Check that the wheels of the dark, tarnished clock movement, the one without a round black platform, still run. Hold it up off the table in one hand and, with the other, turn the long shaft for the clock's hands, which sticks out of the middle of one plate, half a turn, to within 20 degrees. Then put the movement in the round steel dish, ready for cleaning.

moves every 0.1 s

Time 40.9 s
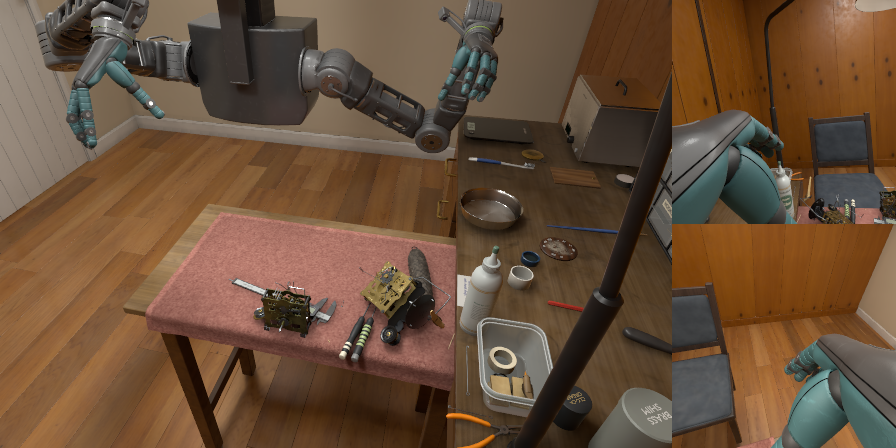C537 R418572413538589474428510431096t515488623i521606624m504606625r487607622e354564498 L566576456455577455482541589096t515512623i521394624m504394625r487393622e577633533

Lt500499500i500501500m500501500r500501500
L493503495500500498500t500489501i500512501m500512500r500512500
L481508487501501495500i500513501r500512500
L468513479502502492500t500486501i500513500m500512500r500512500
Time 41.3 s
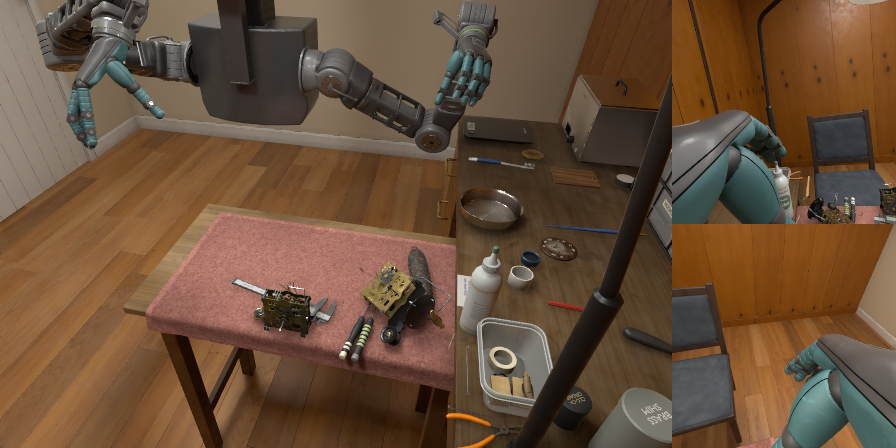C537 R418572413538589474428511431096t515488623i521606624m504606625r487607622e354564498 L561578453458580456484541590081t515502624i521407625m504405625r487404622e577632533

L460516473502502489500t500494500i500501500m500501500r500506500
L456517471502502488500t500486501i500507501m500504500r500507500
L455518470502503488500t500495500i500505500m500505500
L455518470502503488500i500504500m500505500r500504500
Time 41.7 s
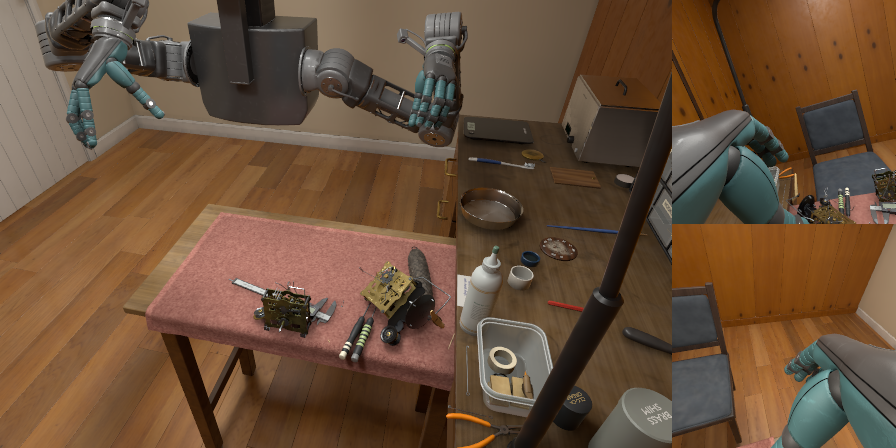C537 R418572413538589474428510431096t515488623i521606624m504606625r487607622e354564498 L544586441471587461494539592064t515491625i521414626m504410625r488412622e579627532

L455519470502503488500i500498500m500501500
L454518470502502488500t501484499i500508500m500505500e512462486
L455519470503502489500t500499500i500501500m500501500
L455519470503503488500t500489499i500507499m500505499
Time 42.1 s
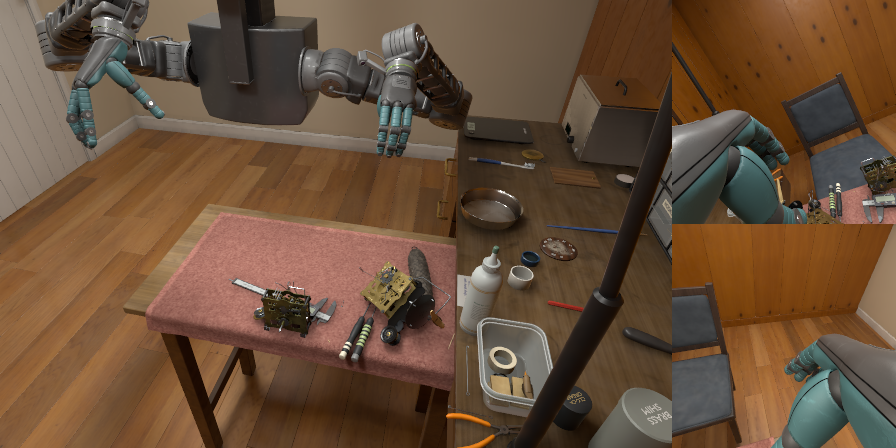C537 R418572413538589474428510431096t515488623i521606624m504606625r487607622e354564498 L526593429485593465503536593055t516485625i521417626m504413625r488413622e584612526

L455519470502503488500t499509500i500496500m500500499
L455518470502503488500i500497500m499500500
L455519470502502489500m500499501
L455518470502502489500
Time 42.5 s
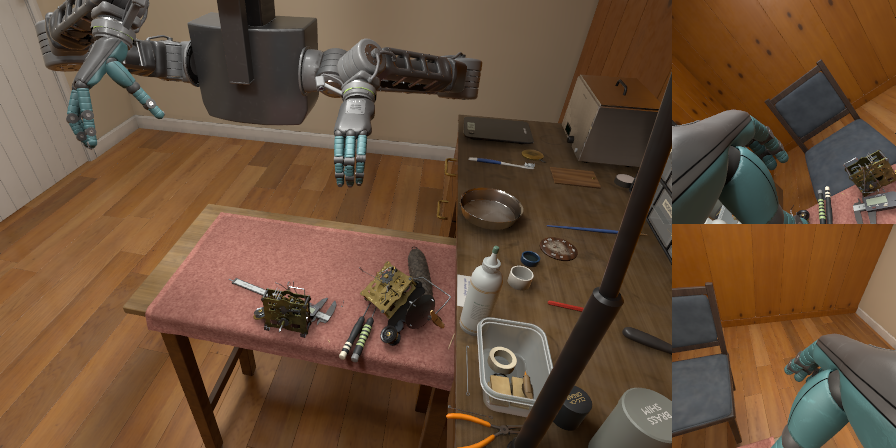C537 R418572413538589474428510431096t515488623i521606624m504606625r487607622e354564498 L509601416500595469513531594063t515492625i521414626m504414625r488413622e582588512

L455519470502502488500e470438457
L455518469502503488500e460446454
L454519469502503488500
L455519470502502488500
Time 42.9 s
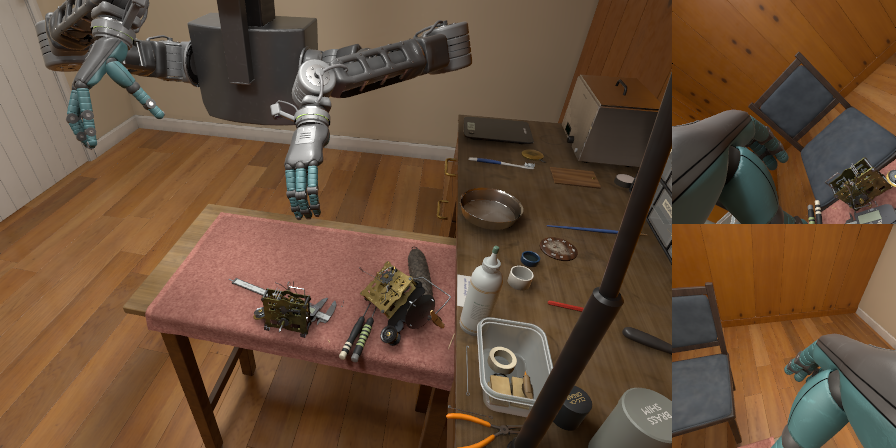C537 R418572413538589474428510431096t515488623i521606624m504606625r487607622e354564498 L491609404516595472521525595063t515492624i521414626m504414626r488413622e567565494

L455519470502502488500
L457522470502503489500
L460527471502503490500
L472532478501502492500
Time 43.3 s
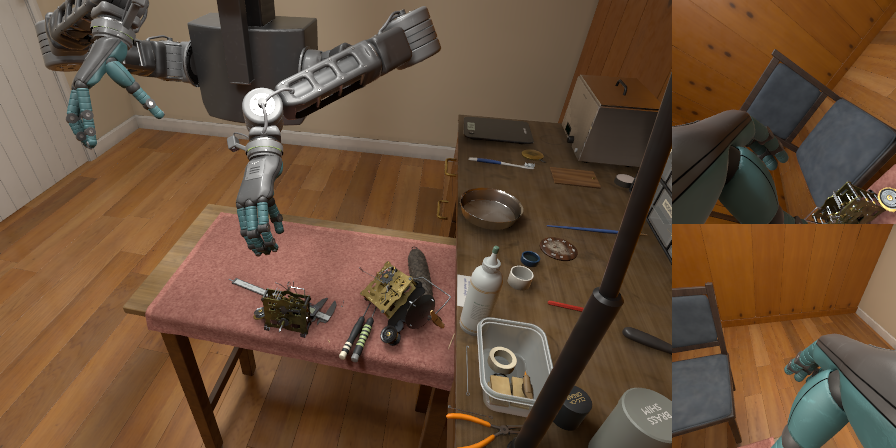C537 R418572413538589474428510431096t515488623i521606624m504606625r487607622e354564498 L475618392530592475527517595063t515492624i521414626m504414626r488413622e544556478

L486534486
L498526493500500498500e493512490
L502513498e500508496
hold
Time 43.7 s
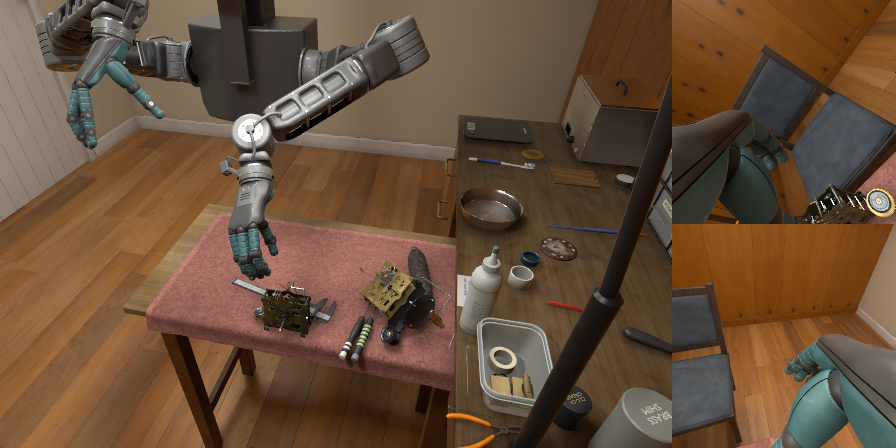C537 R418572413538589474428511431096t515488623i521606624m504606625r487607622e354564498 L473627389533591475528516595063t515492624i521414626m504414626r488413622e537559472

hold
L501502499
L504513497
L508526494
L510537493
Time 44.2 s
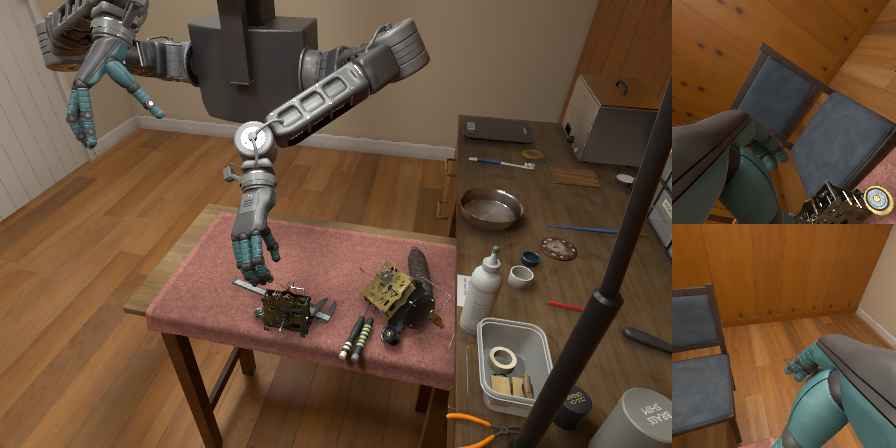C537 R418572413538589474428510431096t515488623i521606624m504606625r487607622e354564498 L474632388533591475528516595063t515492624i521414626m504414626r488413622e538561471

L510540493500499501500
L508535495
L506527496
L503520497
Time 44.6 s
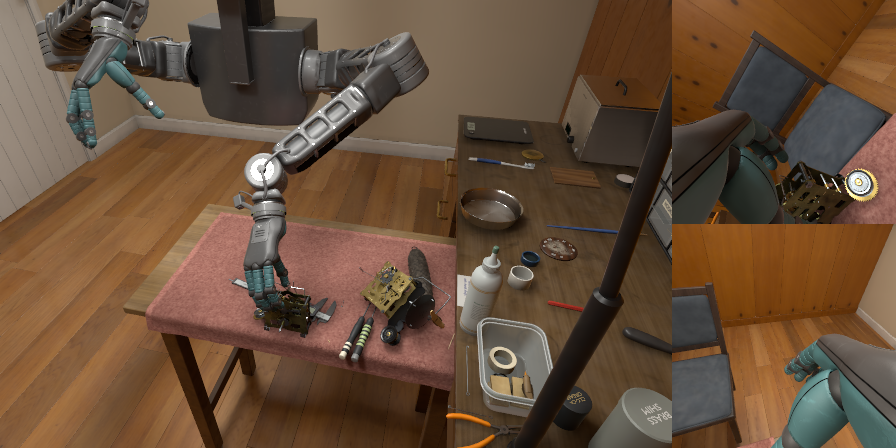C537 R418572413538589474428511431096t515488623i521606624m504606625r487607622e354564498 L478646386532591475527516595063t515492624i521414626m504414626r488413622e537567469

L502516498
L501510499
hold
hold
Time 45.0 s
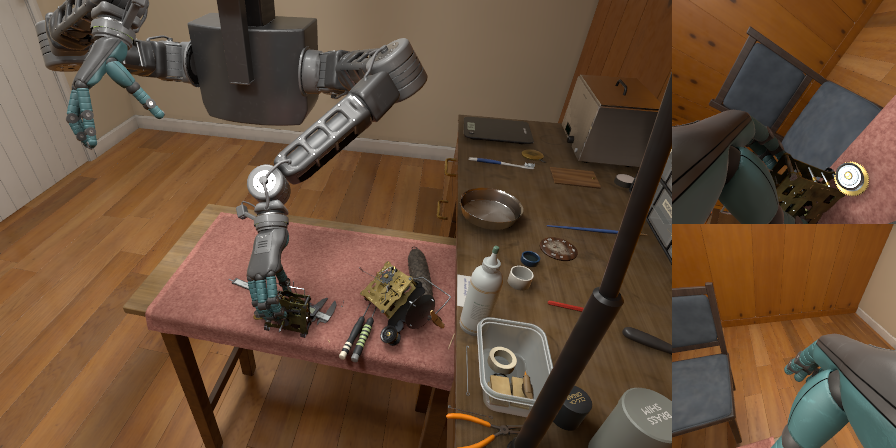C537 R418572413538589474428511431096t515488623i521606624m504606625r487607622e354564498 L478650385532591475527517595063t515492624i521414626m504414626r488413622e537569468

hold
Lt500495500i500504500m500505500r500505500
hold
Lt500495500i500504500m500505500r500505500
Lt500496500i500505500m500505500r500505500
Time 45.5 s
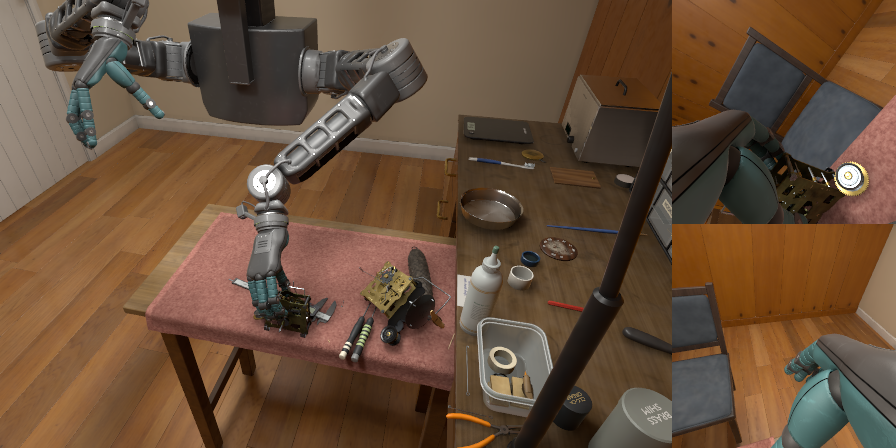C537 R418572413538589474428511431096t515488623i521606624m504606625r487607622e354564498 L478650385532591475527517595054t515487625i521418626m504419626r488418622e537569468

Lt500496500m500505500r500505500
Lt500496500i500505500m500506500r500505500
Lt500496500i500505500m500506500r500505500
Lt500496500i500506500m500506500r500505500
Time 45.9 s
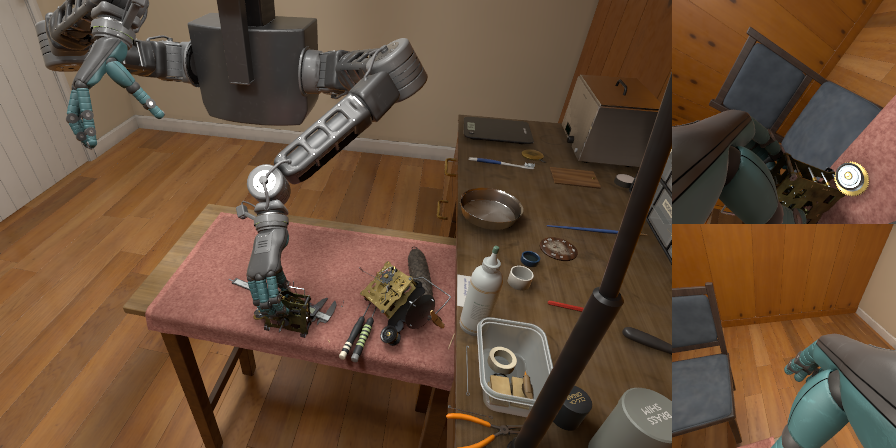C537 R418572413538589474428511431096t515488623i521606624m504606625r487607622e354564498 L478650385532591475527517595042t515483625i521425626m504427626r488425622e537569468

Lt500496500i500506500m500506500r500505500
Lt500496500i500506500m500506500r500505500
Lt500496500i500506500m500506500r500505500
Lt500495500i500506500m500506500r500505500
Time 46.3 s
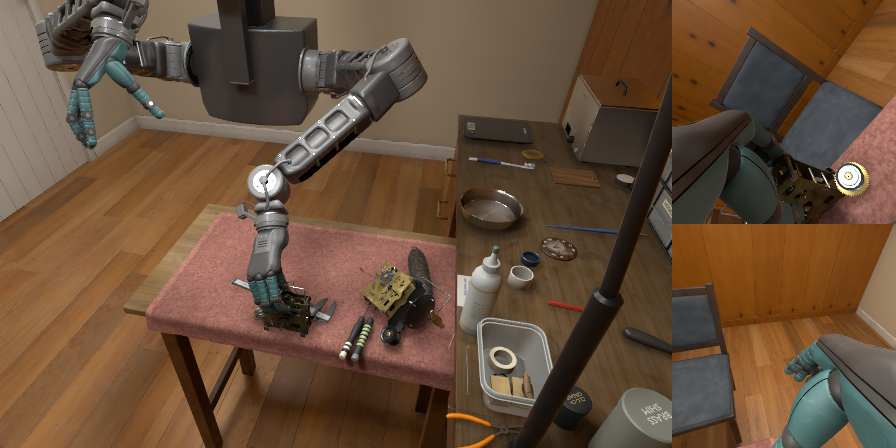C537 R418572413538589474428511431096t515488623i521606624m504606625r487607622e354564498 L478650385532591475527517595030t515478625i521432626m504434626r488431622e537569468

Lt500495500i500506500m500501500r500505500
Lt500495500i500506500r500505500
Lt500500499i500506500r500505500
Lt500498499i500502499m500502499r500501500
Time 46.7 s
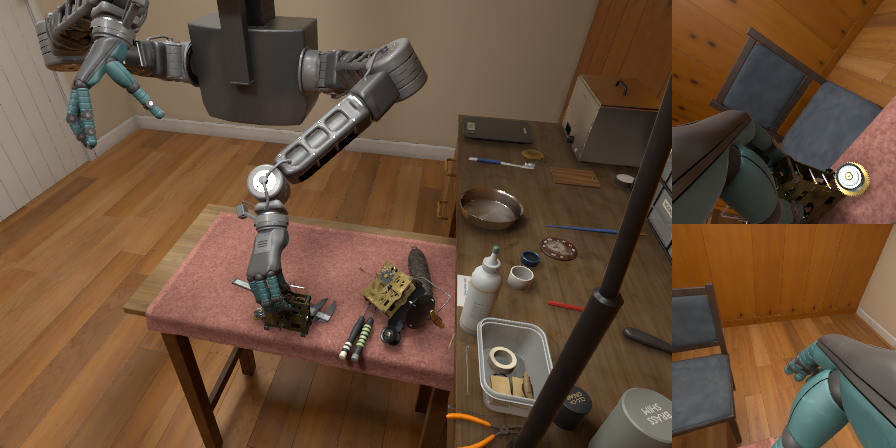C537 R418572413538589474428510431096t515488623i521606624m504606625r487607622e354564498 L478650385532591475527517595026t515476625i521438626m504434626r488436622e537569468

Lt501489498i500505498m500505499r500502499
Lt502480495i500508497m500506498r500503499
Lt502476493i499511496m500507497
Li499512496
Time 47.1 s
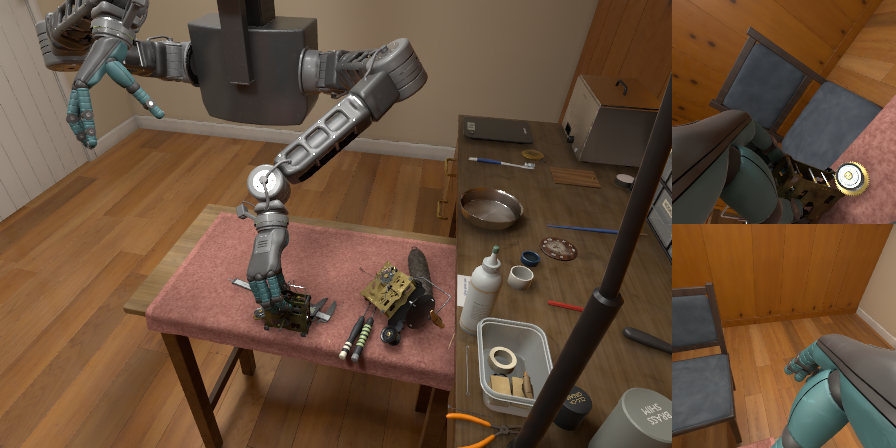C537 R418572413538589474428511431096t515488623i521606624m504606625r487607622e354564498 L478650385532591475527516595022t515474624i521438625m504436625r487436622e537569468

Lm500507497
hold
Lr501504499
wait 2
Rm500499500
Ri498500500m500485500r500492501
Ri496500500m500453485r500462496
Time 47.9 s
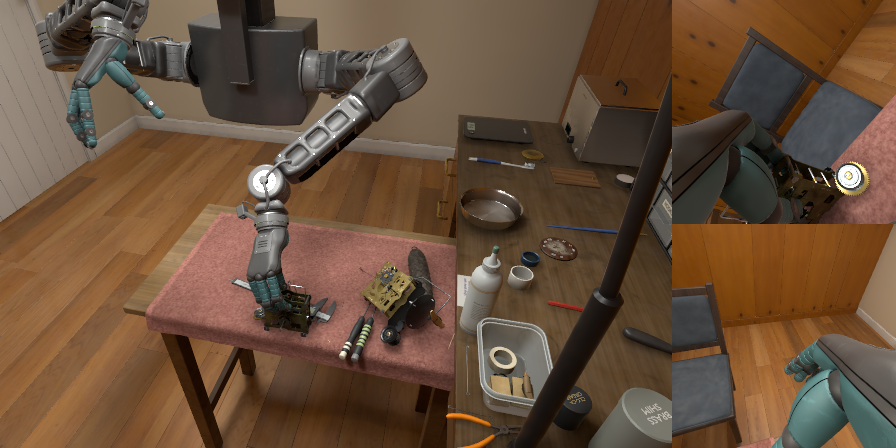C537 R418572413538589474428511431096t515488623i521606624m504602625r487605622e354564498 L478650385532591475527516595022t515474624i521438625m504436625r488436622e537569468

Ri495500500m501445465r502437471
Rm502458453r502447450
Ri498500500m502483464r503473454
Rm501495483r501495473
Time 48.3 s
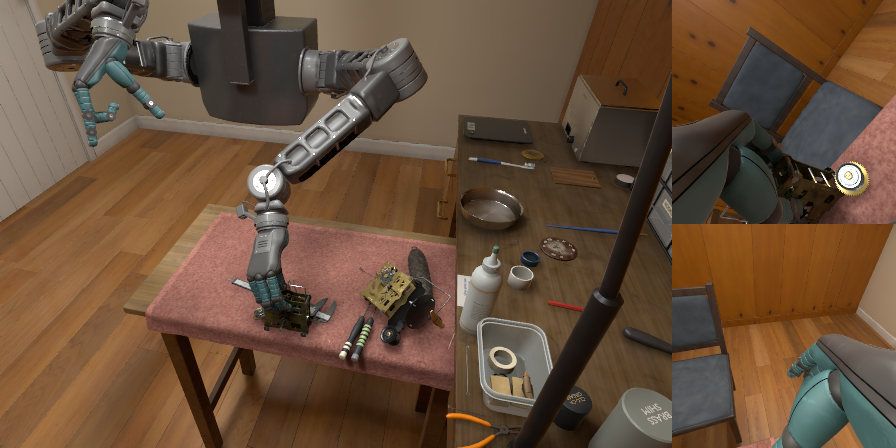C537 R418572413538589474428511431072t515488623i516604624m506545580r490540577e354564498 L478650385532591475527516595022t515474624i521438625m504436625r488436622e537569468

Rm501499495r500500491
Rr500501495 Lt500478493
R501502502500499499500t500511501i500489501m500500499 L502497500
R502504505499498498500 L504492499
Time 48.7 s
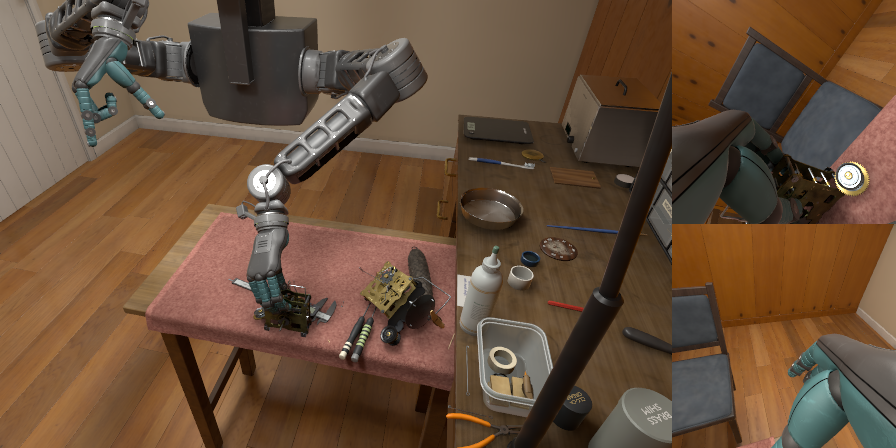C537 R418573413538589474429511431068t515490624i515602625m506544575r490540566e354565498 L479650385532591475527516595022t515474624i521438625m504436625r488436622e537569468

R503507509498497497500t500513501i500487500 L505484499
R503509511497496497500t500510497i499487489 L504477499
R504511512497495496500t500511490i500486484 L502472504499504501500
R505512513497495496500t501513483i501489485 L500469513497509503500
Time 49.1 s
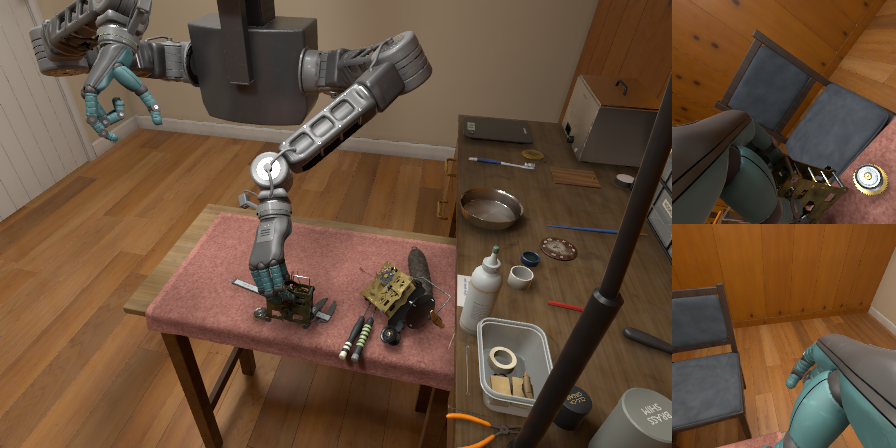C537 R419576417544586473433511427041t515507621i515581616m506544574r490540566e348568500 L480642385531591474529517594022t515474624i521438625m504436625r488437622e540565471

R506513515497494495500i502490492 L500473520496514505500
R506514516497494495500t501511491i502490497 L499481523496516506500
R505514516497494495500t500511497i501489500 L498488524496517506500e532502522
R505513516497494495500t501510499i500495500 L497491524496517506500e529502522
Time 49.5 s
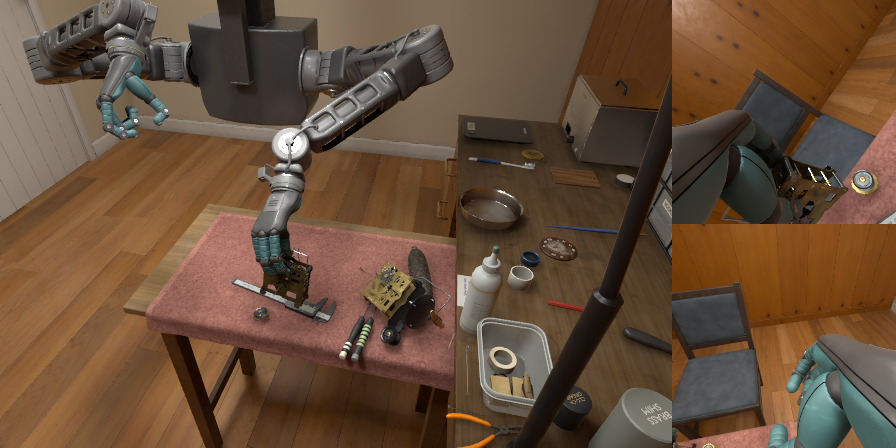C537 R422581424551581473440512421021t517521607i517569608m506544574r490540566e340574502 L479634394517591463546525585022t515474624i521438625m504436625r488437622e554565480

R505513515497494495500t501509499i500495500 L498493524496517506500
R506514515497493495500i501496500 L498494524496517506500
R506514516497493495500t500503500 L497493524496517507500
R505514516497494495500t500500499i501494498m500500499r500500499 L497492524496517507500
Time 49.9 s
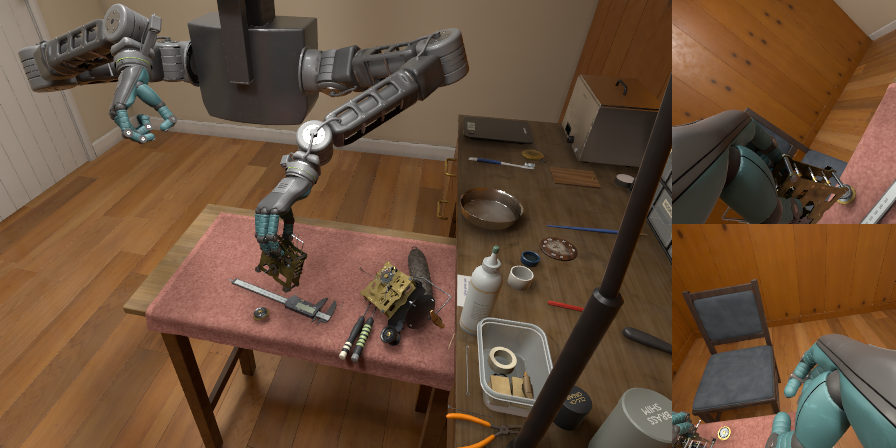C537 R425587430559576475448512415009t518530606i518564608m506544574r490540566e334580505 L477631403500590455563535570022t515474624i521438625m504436625r488437622e565569489

R505514515497494495500t500500501i500499499m500500501r500500501 L498493523496517506500
R506514515497494494500t500503498i500495497m500500499r500500499 L498493523496517506500
R506514515497494494500t501511495i502490495m500500497r500500497 L498493523496517506500
R506514516496494495500t500501500i500502501m500500501r500500501 L498493523496517506500
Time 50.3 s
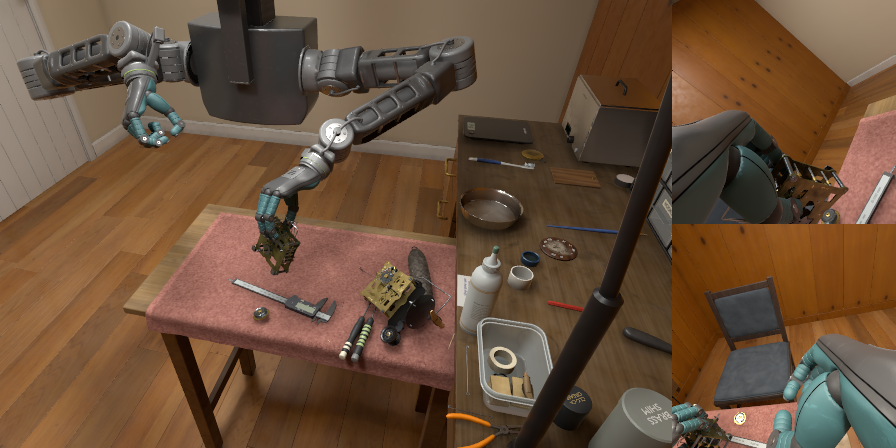C537 R427592436567570476456512411002t518533604i519557605m506543573r490540565e328586509 L476629413481586453574544551022t515474624i521438625m504436625r488437622e574575498

R507515515496494495500t500497502m500500502r500500502 L497493523496518506500
R509516514497494495500m500500502r500500502 L497493522496517507500
R511517512498494495500i499503501 L498492521496517507500
R513518510497495496500 L499493521496517506500
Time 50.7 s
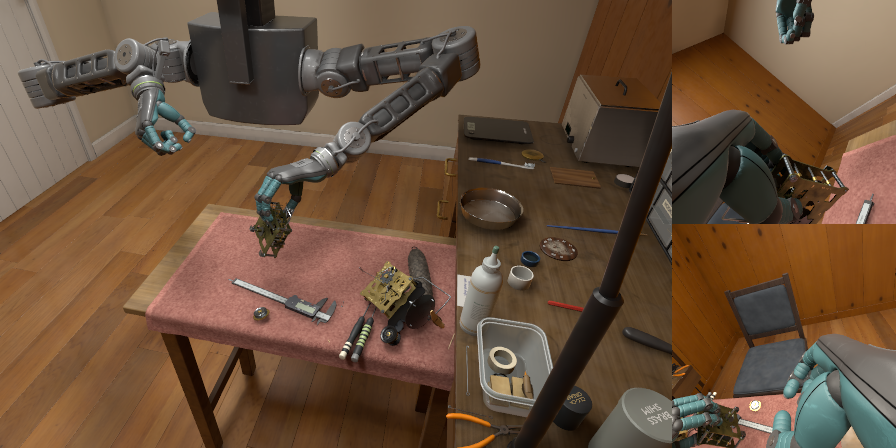C537 R431598442574564479465510407007t518531606i518563607m506543574r490540566e325593513 L473626422462580454579554529022t515474624i521438625m504436625r488437622e575569504

R514518508497495497500 L499493522496517506500
R516518507498496497500 L498494522496517506500
R517517505499497497500 L498494522496517506500e495488501
R517516501 L498494521496517506500t499478493m501507497e495490499
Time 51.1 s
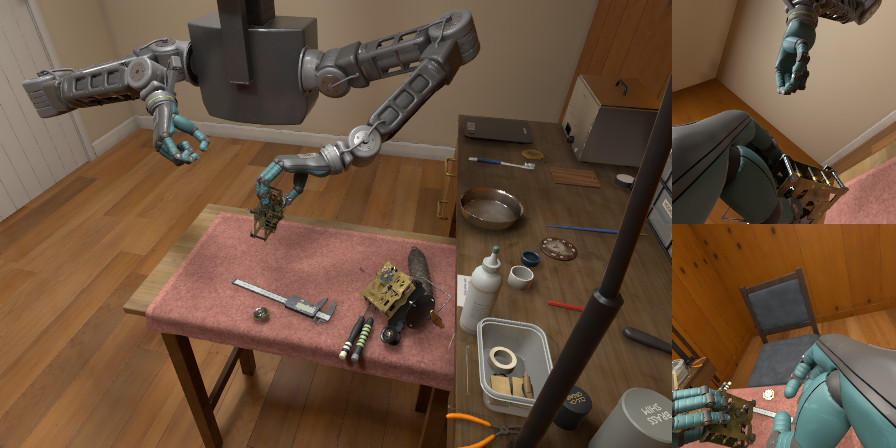C537 R437605445577561481470509405008t518531606i518563608m506543574r490540566e325598512 L472623431446574461579561506022t515474624i521438625m504436625r488437622e574562506

R516514497 L497493521496517506500
R516512496 L497493521496517507500
R514511496 L498494520497516506500
R512509497 L498495517497514505500
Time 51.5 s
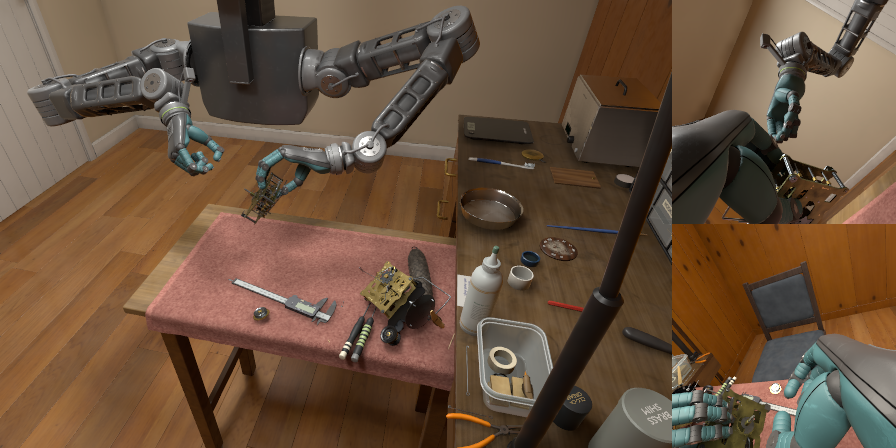C537 R444611444578560482471509405008t518531606i518563608m506543574r490540566e330601508 L470620440431567471572567484022t515474624i521438625m504436625r488437622e573561505

R508507498 L498496512498510503500
R504503499 L499498506499505502500
hold
hold
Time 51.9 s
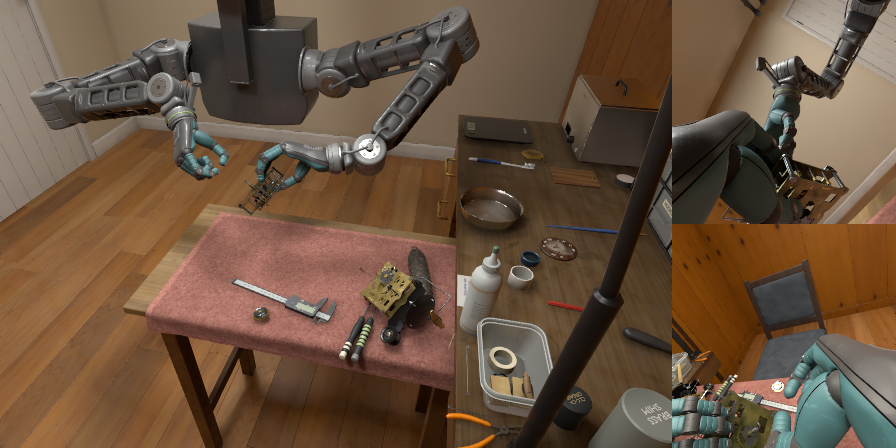C537 R446612444578560482471509405008t518531606i518563608m506543574r490540566e332602507 L470620444427564476568569477022t515474624i521438625m504436625r488437622e572561504

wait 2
R507504500498498501500
R515508500496497503500
R521511501496496504500
R522511500496497504500
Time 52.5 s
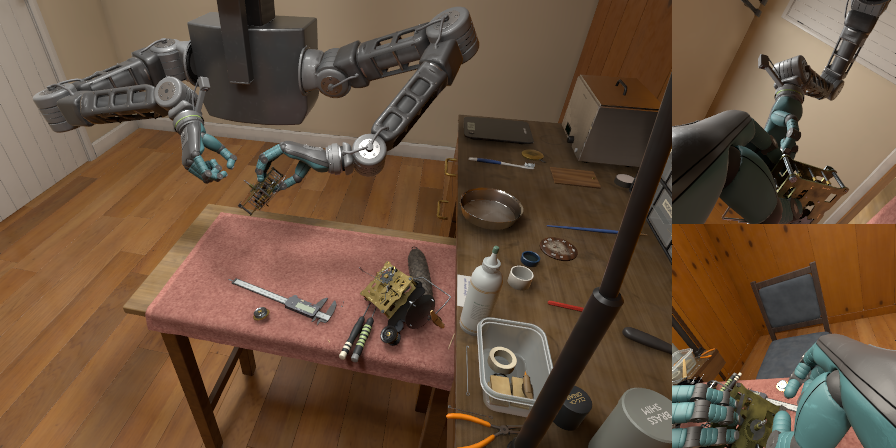C537 R451615444576562482474504404008t518531606i518563608m506543574r490540566e335603504 L470620443427564476568569477022t515474624i521438625m504436625r488437622e572561504

R519512499497498503500
R514510498
R510508498
R507506499
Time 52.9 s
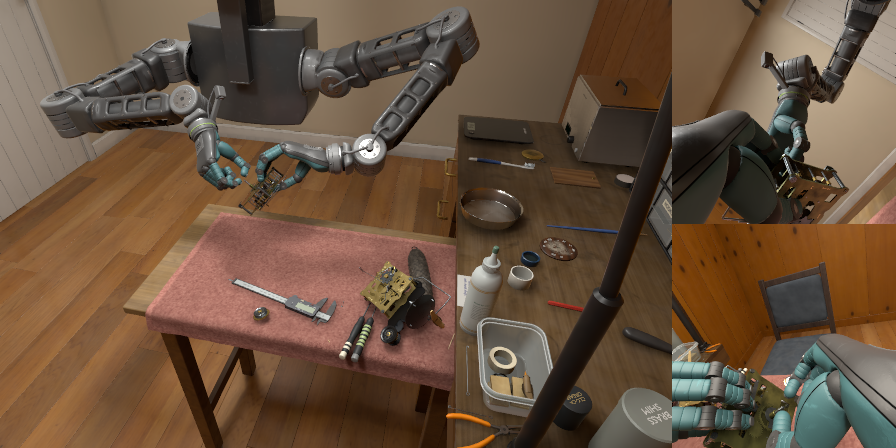C537 R457619443575564481475501403008t518531606i518563608m506543574r490540566e340605501 L470620443427564476568569477022t515474624i521438625m504436625r488437622e572561504

R504503499
R502501499
Lt499479494i500511497r500504498
R500500500
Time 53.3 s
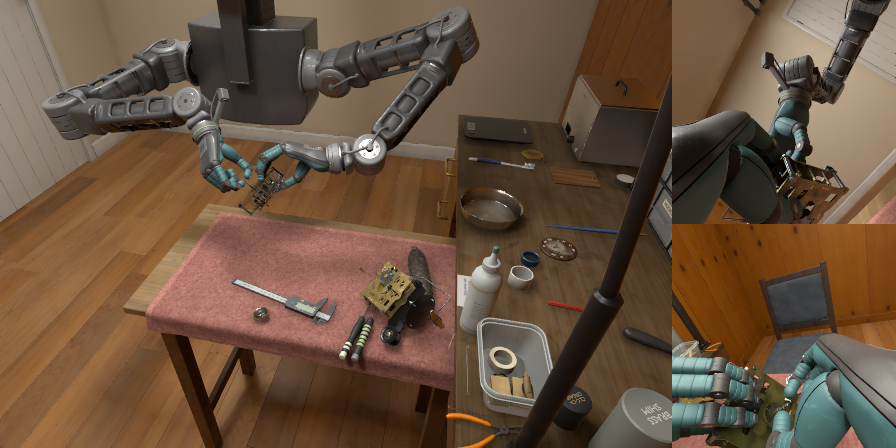C537 R458620443575564481475501403008t518531606i518563608m506543574r490540566e341606500 L470620443427564476568569477022t515474624i521438625m504436625r488437622e572561504

Rt500505500i501495500
hold
Lt499478493r500501500
Rt500502500i500495500
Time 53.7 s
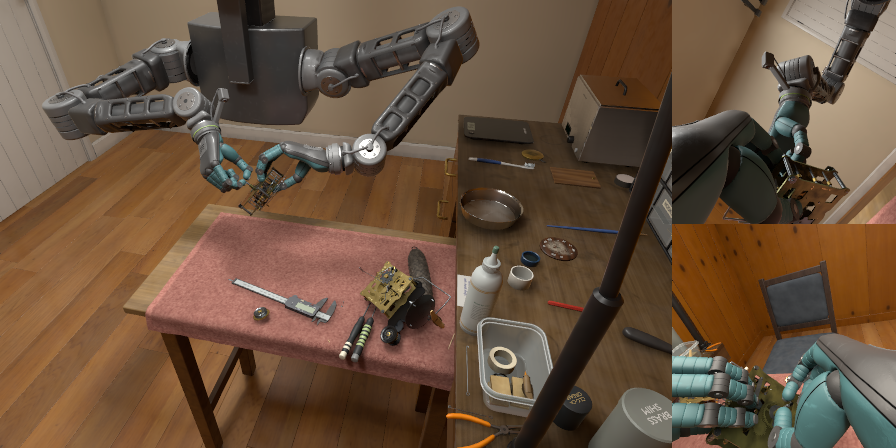C537 R458620443575563481475501403001t518535606i519559608m506543574r490540566e341606500 L470620443427564476568569477022t515474624i521439626m504436625r488438621e572561504

Ri500495500
Rt500501500i500495500
Rt500502500i501495500
Rt500503500
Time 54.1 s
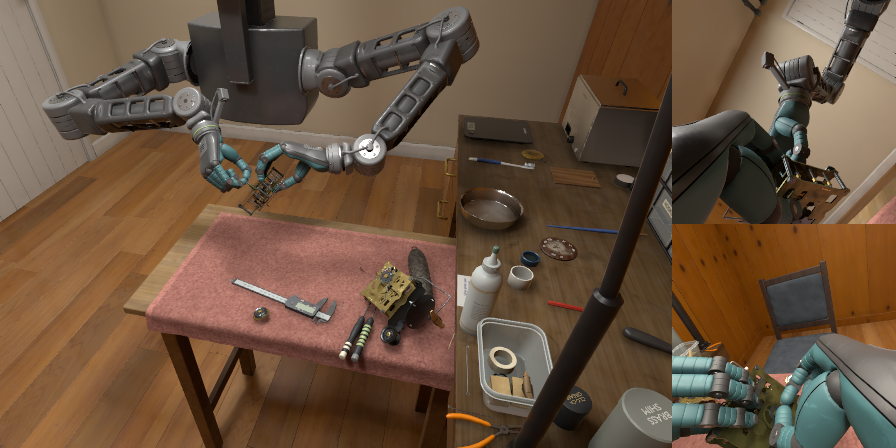C537 R458620443575563481475501403000t518537606i519553608m506543574r490540566e341606500 L470620443427564476568569477022t514474624i521439626m504436625r487437621e572561504

Rt500503500i500500499
Rt500500499i500499499
Rt500505497i501493496m500500499r500500498
Rt501510493i502488493m500500497r500500497
